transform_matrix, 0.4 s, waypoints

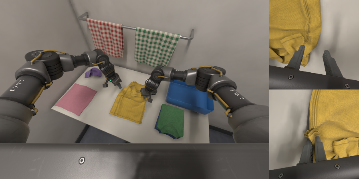R 521 -87 61, 11 13 -99, -20 97 11, 7. L 585 134 122, 6 -19 -98, 59 80 -12, 44. Base. Head 0 56. Camera 121 0 758, 56 0 -83, 0 -100 0
right matrix: -0.973 -0.205 0.105 0.521 -0.190 0.973 0.134 -0.087 -0.130 0.110 -0.985 0.061; gripper: 0.007
left matrix: -0.807 0.588 0.056 0.585 0.570 0.800 -0.187 0.134 -0.155 -0.119 -0.981 0.122; gripper: 0.044
base: 0.000 0.000 0.000
head: 0.001 0.977

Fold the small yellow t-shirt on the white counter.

right matrix: -0.898 -0.426 0.107 0.520 -0.401 0.895 0.195 -0.122 -0.179 0.133 -0.975 0.062; gripper: 0.006
left matrix: -0.839 0.542 0.052 0.578 0.530 0.836 -0.143 0.091 -0.121 -0.092 -0.988 0.105
